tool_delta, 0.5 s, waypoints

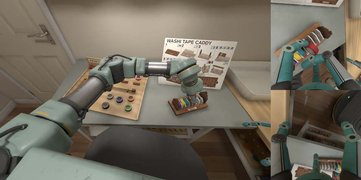R 513 447 101, 0 100 0, -98 0 20, 142, tips 0 -82 147, 71 41 147, -71 41 147. L 316 441 343, 54 83 15, 80 -56 22, 44, tips 0 -28 102, 28 -16 148, -26 -14 147. Base. Head 12 50. Camera 548, 0 76 65, 100 0 0

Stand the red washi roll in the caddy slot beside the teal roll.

R500500500500500500500 L500499502500500500486t500500500i495501499m504500499 B500500500
